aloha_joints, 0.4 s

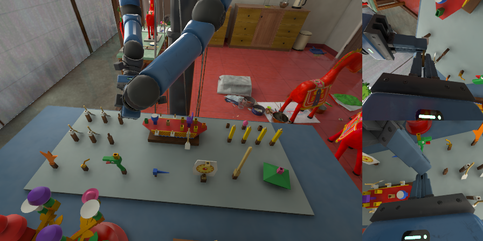R joints -16 -27 112 -15 -40 -157, 412 -158 162, 72 4 -69, 3 -100 -3, 4. L joints -29 36 41 44 -91 -53, 441 -164 187, -51 -51 -70, 79 4 -61, 11. Torso joints 841. Base. Camera 869 53 560, -72 -3 -69, -7 100 4
[-0.512, 0.627, 0.707, 0.764, -1.593, -0.920, 0.12, -0.279, -0.479, 1.947, -0.256, -0.690, -2.746, 0.04, 0.841, 0.000, 0.000, 0.000]

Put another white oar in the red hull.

[-0.513, 0.626, 0.708, 0.763, -1.592, -0.920, 0.08, -0.278, -0.479, 1.949, -0.255, -0.692, -2.747, 0.17, 0.841, 0.000, 0.000, 0.000]
